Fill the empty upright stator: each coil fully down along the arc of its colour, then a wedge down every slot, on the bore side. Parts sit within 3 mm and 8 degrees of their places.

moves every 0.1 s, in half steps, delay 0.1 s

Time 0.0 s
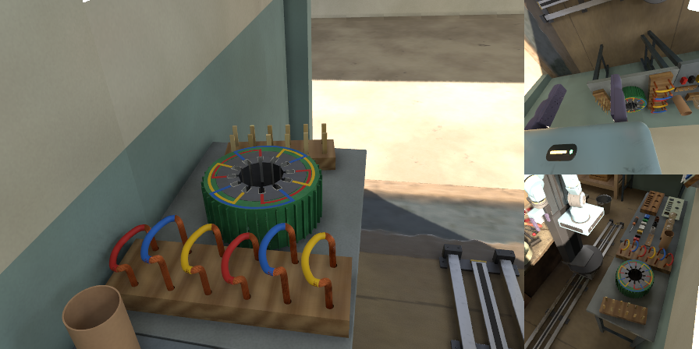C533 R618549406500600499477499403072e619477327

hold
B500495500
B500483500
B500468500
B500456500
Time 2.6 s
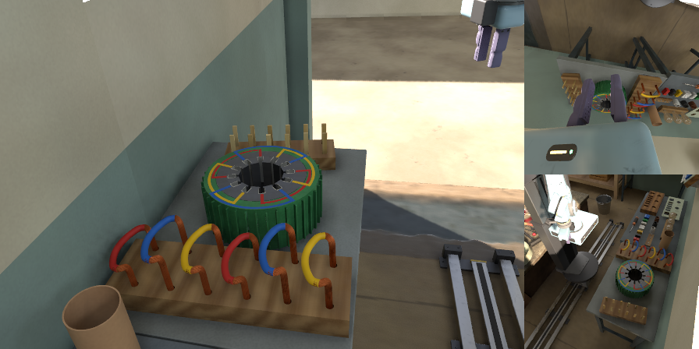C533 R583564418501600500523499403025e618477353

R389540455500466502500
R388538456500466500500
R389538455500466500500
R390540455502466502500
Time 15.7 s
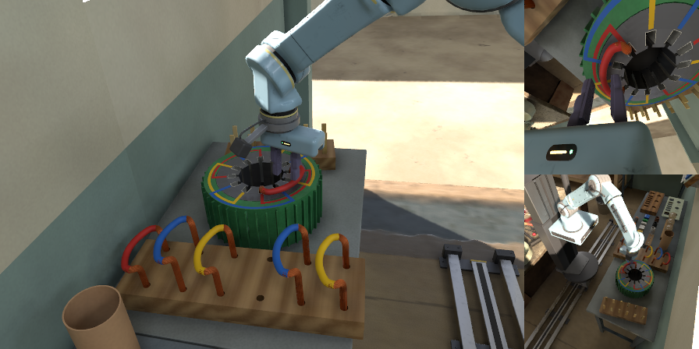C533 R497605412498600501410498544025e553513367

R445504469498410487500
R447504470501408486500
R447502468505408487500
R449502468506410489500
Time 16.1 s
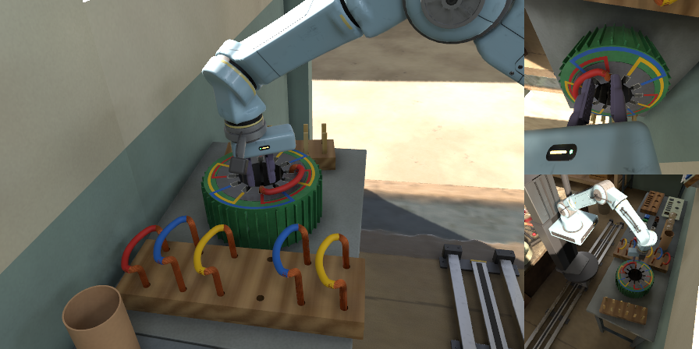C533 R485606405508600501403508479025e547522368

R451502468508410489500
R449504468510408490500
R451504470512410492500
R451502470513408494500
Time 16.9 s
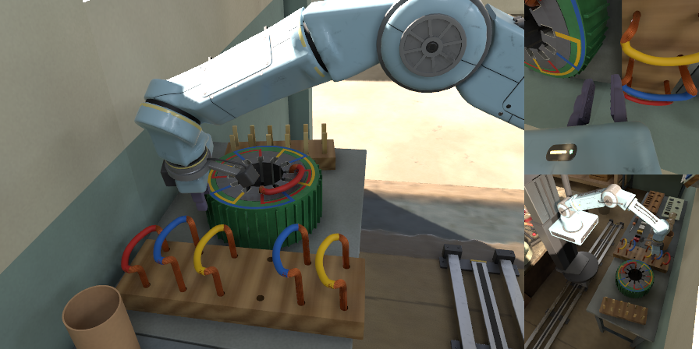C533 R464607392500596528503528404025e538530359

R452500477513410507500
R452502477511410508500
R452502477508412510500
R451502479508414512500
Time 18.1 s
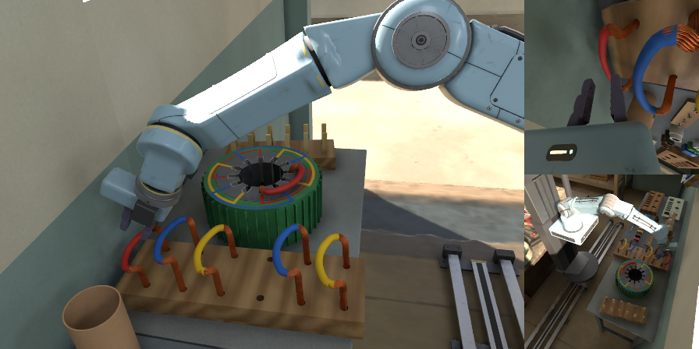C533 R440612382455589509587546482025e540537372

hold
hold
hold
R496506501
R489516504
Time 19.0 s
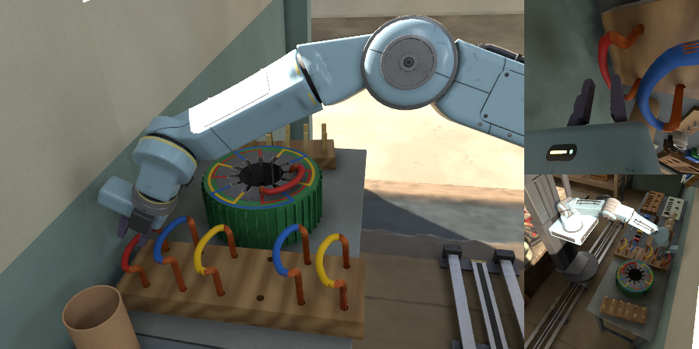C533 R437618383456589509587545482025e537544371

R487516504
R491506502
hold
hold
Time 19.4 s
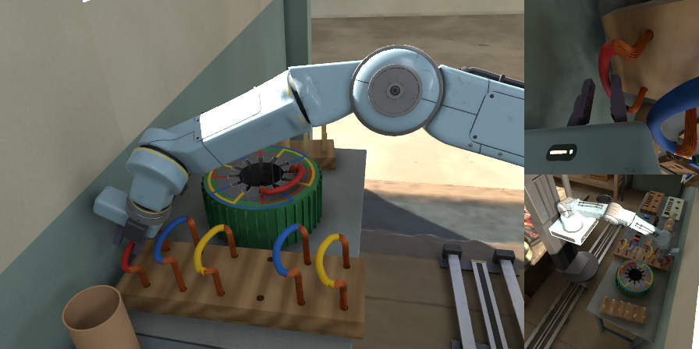C533 R434622384456589510587545482025e534550371

R500500500500500500475
hold
hold
hold
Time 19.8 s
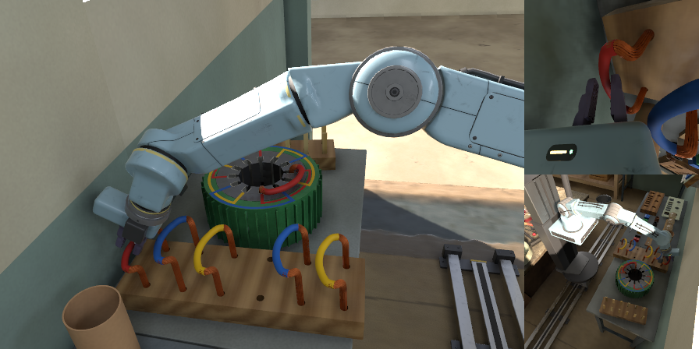C533 R434622384456589510587545482014e534550370

hold
hold
hold
hold
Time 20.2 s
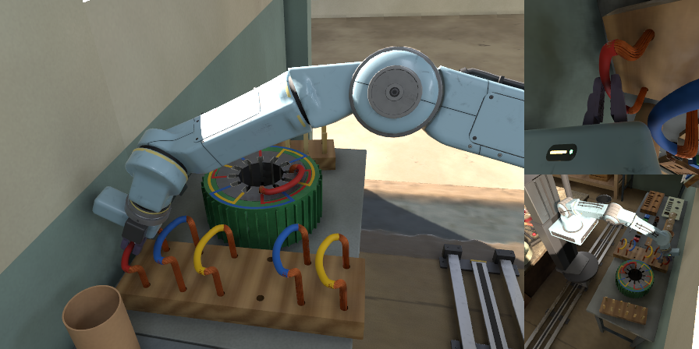C533 R434622384456589510587545482010e534550370

R500484500
R500464500
R500440500
R500426500
R500404500
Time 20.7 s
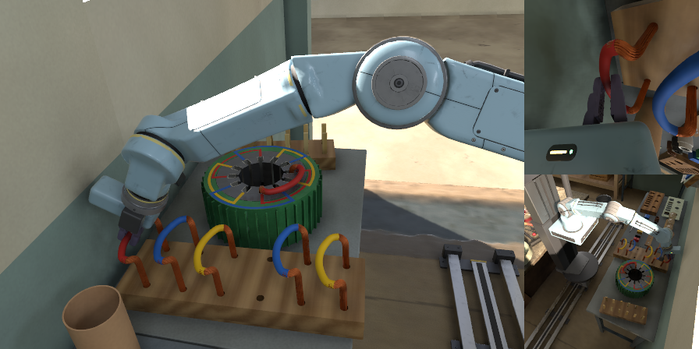C533 R434615384456589510587545482010e535547370

R503392505498502500500
R516408521500506502500e520456512
R531442542500512500500
R551466575500520500500
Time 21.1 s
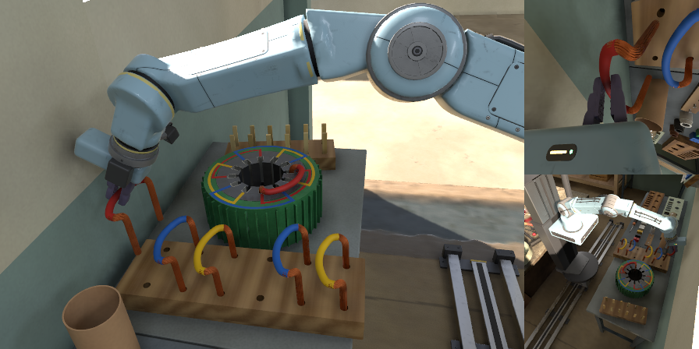C533 R435595386456589510587546480010e538538370

R567482596500526502500
R579490609500530502500
R581496611502530502500
R581498611502530502500
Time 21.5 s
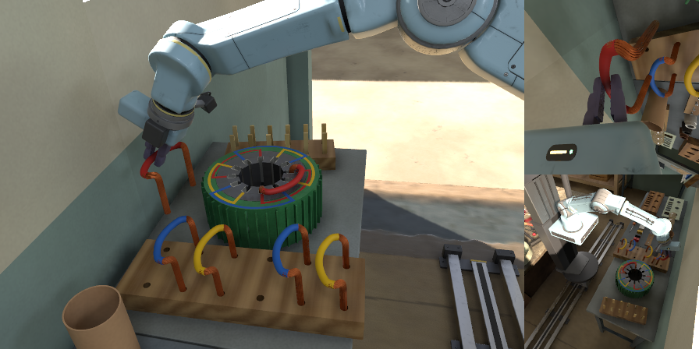C533 R448589405457589518581546465010e549527379

R583498611502530500500
R580498607502530500500
R573502597502528502500
R555514574500520502500
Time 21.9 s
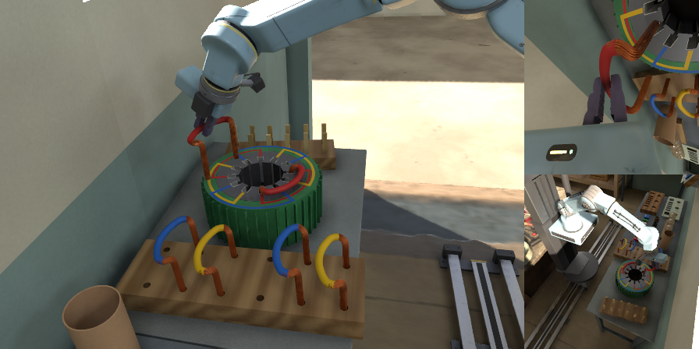C533 R466589429461588529571548448010e559520386

R534526545500512500500
R515526519
R505518505500502500500
R502508500500502500500
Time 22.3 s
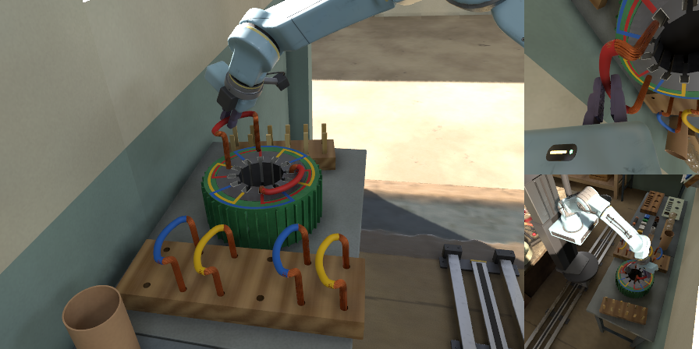C533 R474593441464587533564549441010e562520390

hold
R498498500
hold
hold
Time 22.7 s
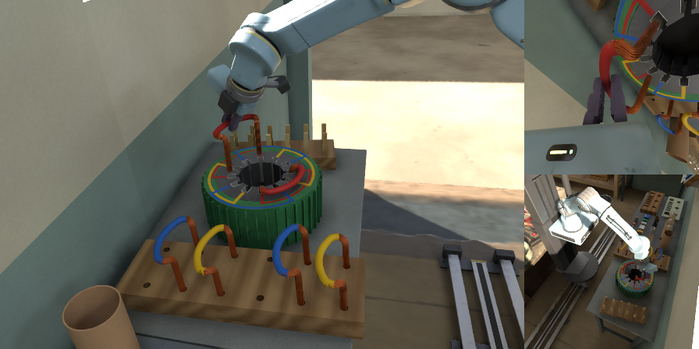C533 R474595441464587533564549440010e562521390

hold
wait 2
R500502500
R502506500
R502508500
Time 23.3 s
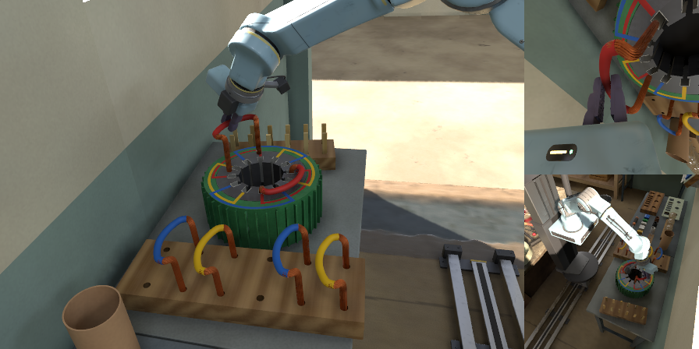C533 R474595441464587533564549440010e562521390

R502508500500500498500
R500510500
R500512500
R500510500
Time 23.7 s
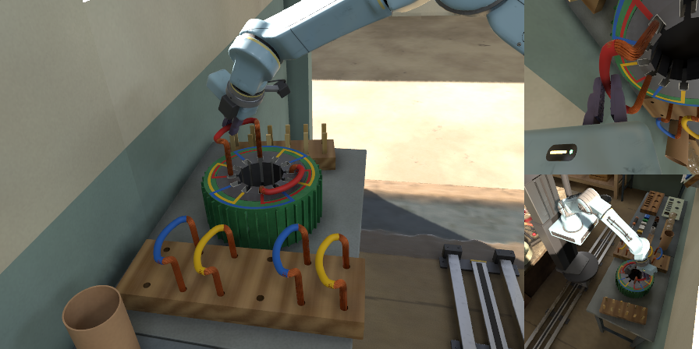C533 R474597441465588533564548441010e561522391

R500508500
R500508498
R500508498
hold
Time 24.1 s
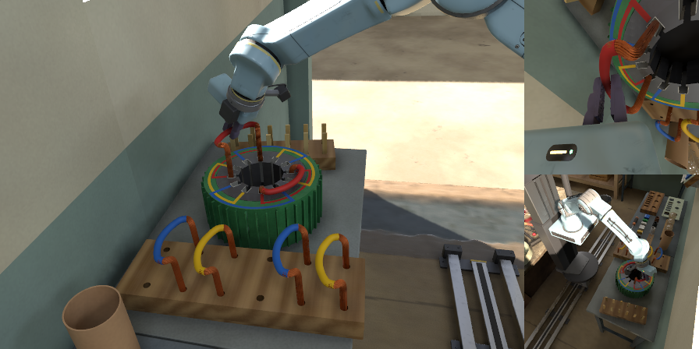C533 R475599441465588533564548440010e561523391

hold
hold
R500508500
R500520500
R500534500
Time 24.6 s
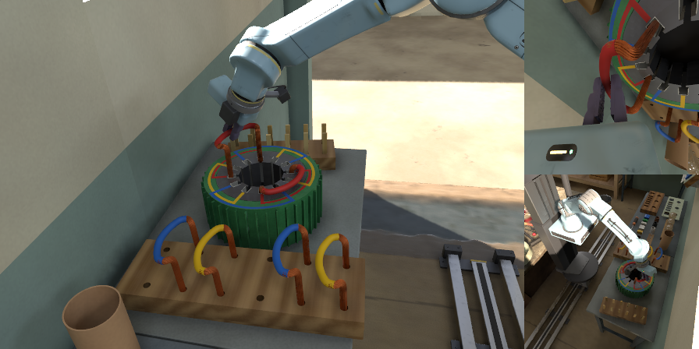C533 R474600441465587533564548441010e561523391

R500542500
R500542500
R502536500
R502526500
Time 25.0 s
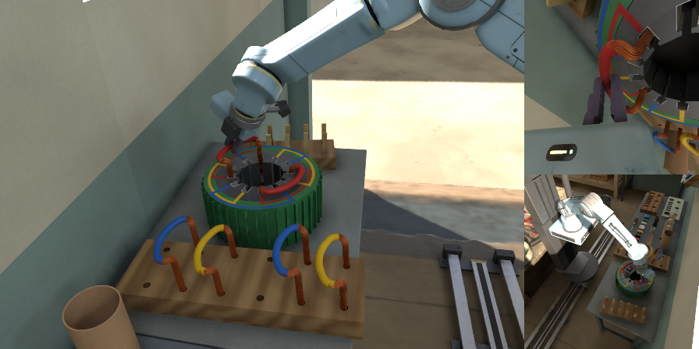C533 R474609441465588533564548441010e558527392

R500516500
R500510500
R500506500
hold
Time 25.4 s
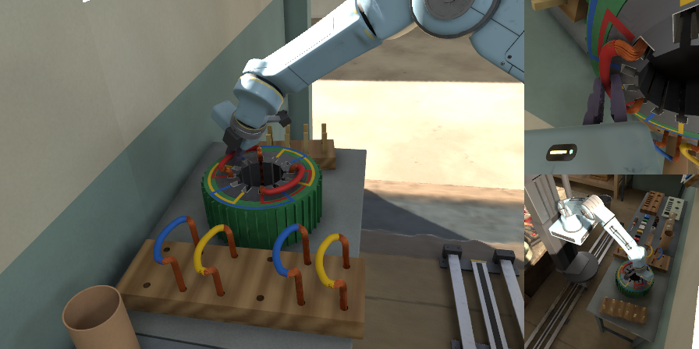C533 R474613441465588533564548441010e557529392

hold
hold
R500502500500500500510
R500502500500500500507
hold
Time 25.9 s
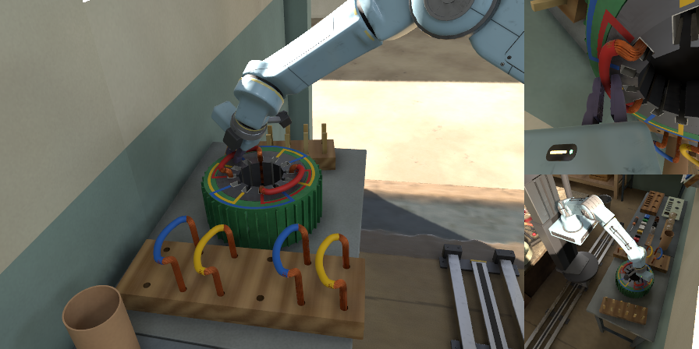C533 R475613441465587533564549441014e557529392

hold
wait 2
R507490495
R513476486
R516464483500498500500
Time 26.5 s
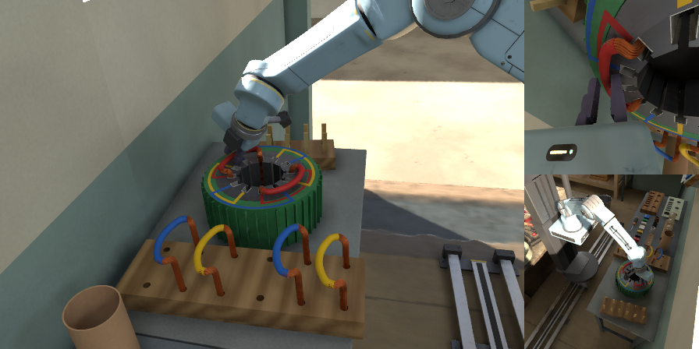C533 R475613440465588533564548440017e558528392

R517464475498496498508
R527476452495490493500
R539490422492484490500
R550498399488478488500
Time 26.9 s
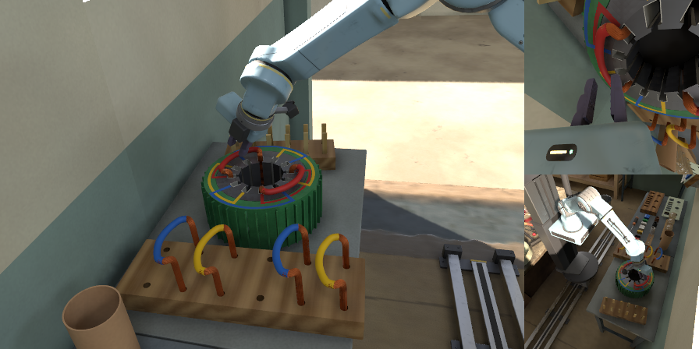C533 R480606434466589531568546442025e562519389

R558502389489476484500
R558502387489476482500
R558502385489476482500e532460480
R560504387489476482500e528464481
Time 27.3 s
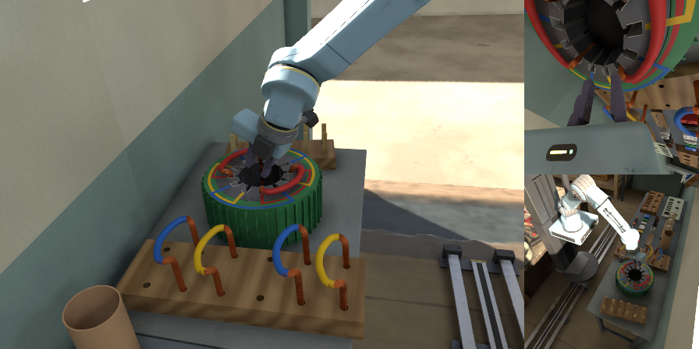C533 R491606411471594518581534452025e569508383

R560504387489476482500
R556504384491474482500
R556504388493476482500
R549504403493480482500
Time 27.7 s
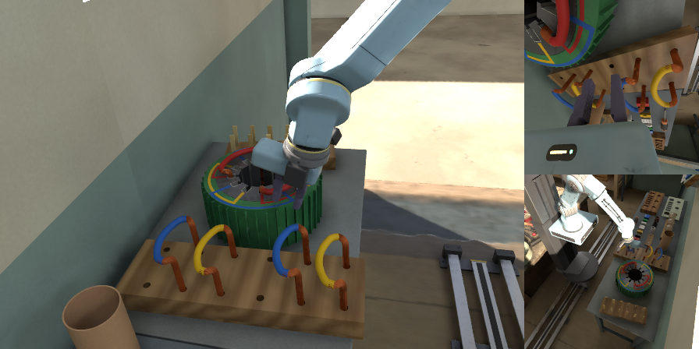C533 R505606386482598507592520466025e574500378

R540508420495482485500
R527514444496488489500
R517518465497492493500
R507516483
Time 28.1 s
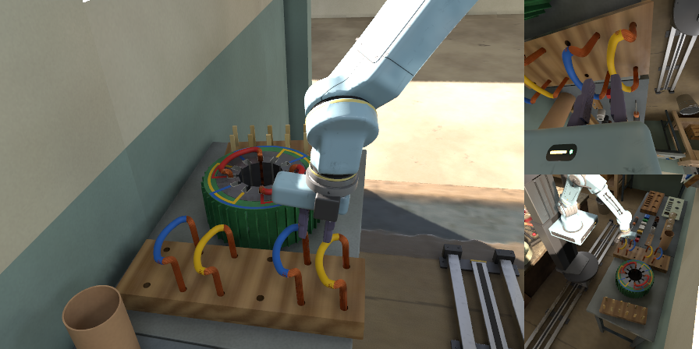C533 R514608369491600502597509478025e574497372

R501510494
hold
R500502500
hold
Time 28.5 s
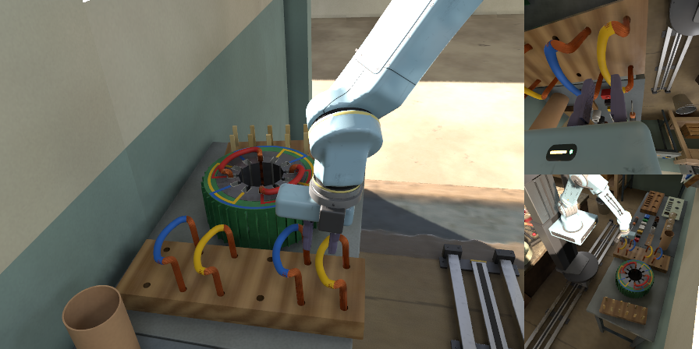C533 R514610367493600501598508479025e573498372

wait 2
R498506502
R497516504
R495524505
R495528503502498500500
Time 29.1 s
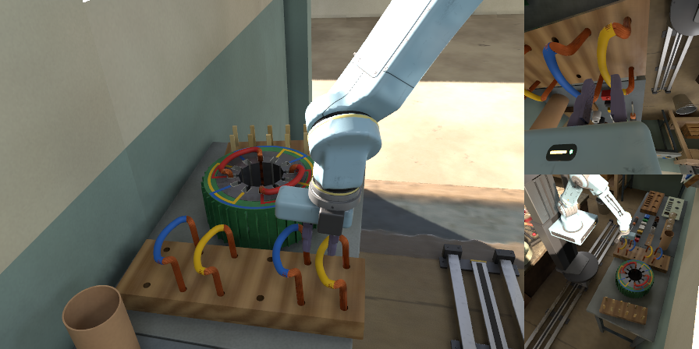C533 R514612367493600501598508479025e572499372

R495524503
R496516501500500500500
R496508501
R496504499
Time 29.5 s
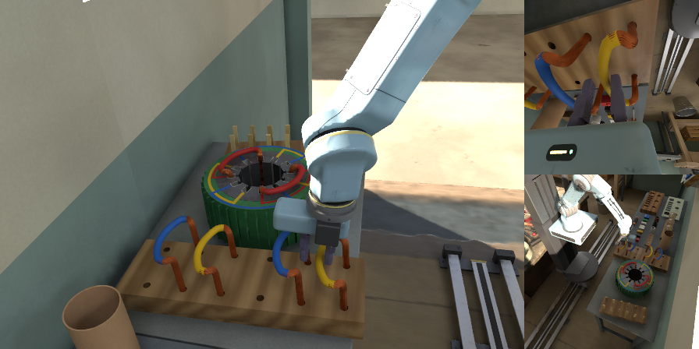C533 R513617368493600502598508480025e568502373

R498502500
R498502500500500500475
hold
hold
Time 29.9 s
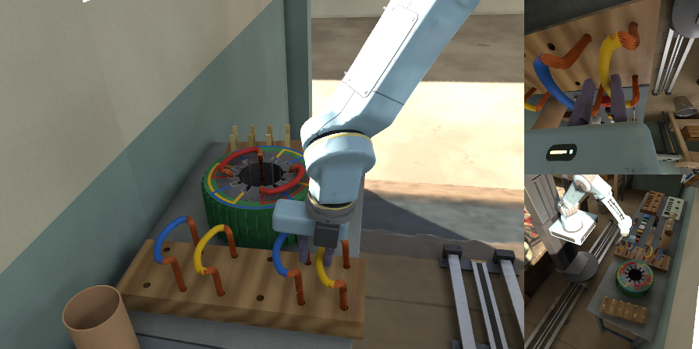C533 R513618368493600502598507480022e568502373

hold
hold
hold
hold
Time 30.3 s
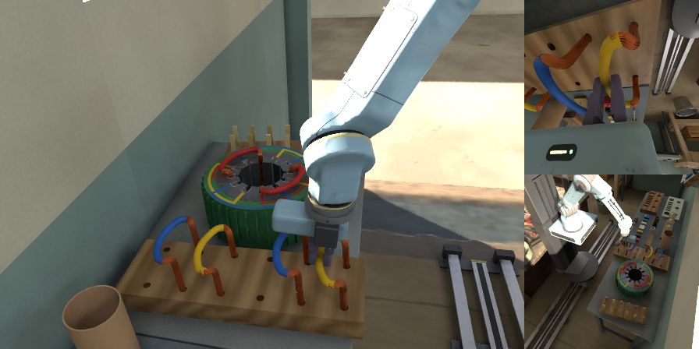C533 R513618368493600502598507480010e568502373

hold
R500484500
R498464500
R500442500
R500426502
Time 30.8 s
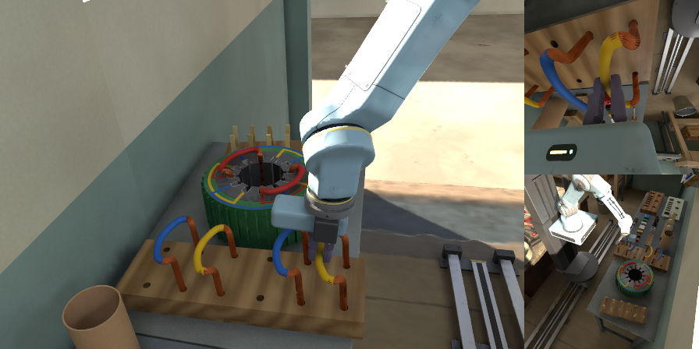C533 R513614368493600502598508480010e570501373

R500406502
R497396504
R486414518500494500500
R468440539500488500500
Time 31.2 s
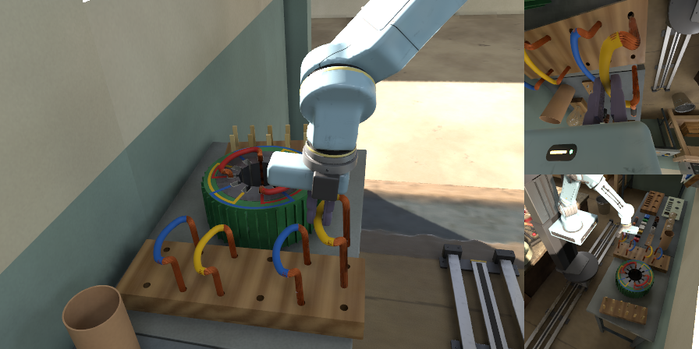C533 R512595368492600502598508480010e580492369

R449470566500484500500
R433486583500480502500
R428492592500476502500
R425494596502474502500
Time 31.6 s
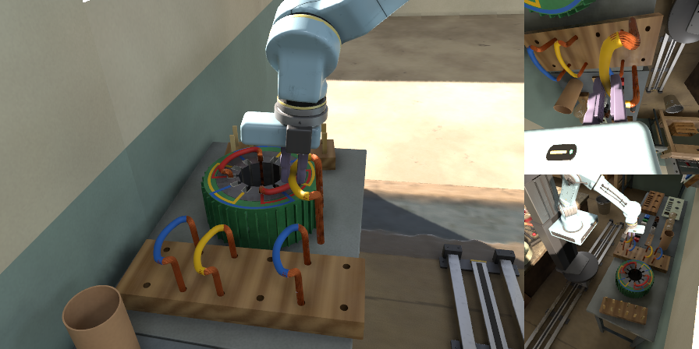C533 R502586381492600501599508492010e579496376

R425496596502474502500
R427498594499476504500
R435498587499478504500
R442498579502480502500
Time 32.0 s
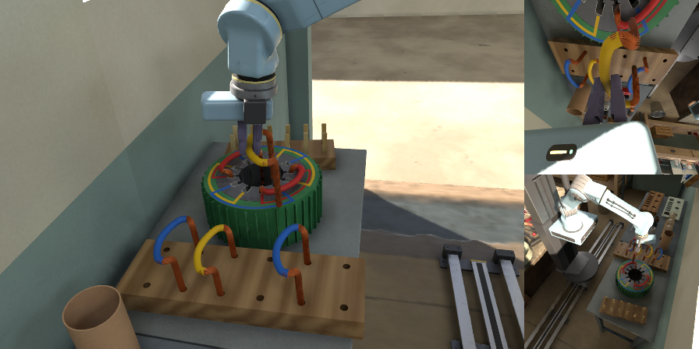C533 R486586401490600499599510511010e568511387

R446500569502480502500
R452506562500484502500
R462512552500488502500
R476520532502492502500
